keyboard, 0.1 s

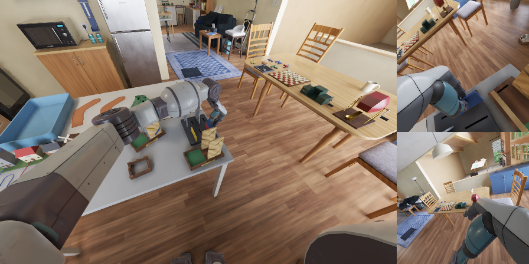R 570 125 256, -37 61 70, 90 5 43, 119, tips 21 -14 152, 30 130 154, 6 130 155. L 95 596 611, -33 94 -6, -87 -33 -36, 0, tips 22 -46 153, 30 -66 155, 6 -67 154. Base. Head -4 48. Camera 732, 0 75 66, 100 0 0

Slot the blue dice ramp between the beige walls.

L> d13 f1 s7 k2 q1 j4
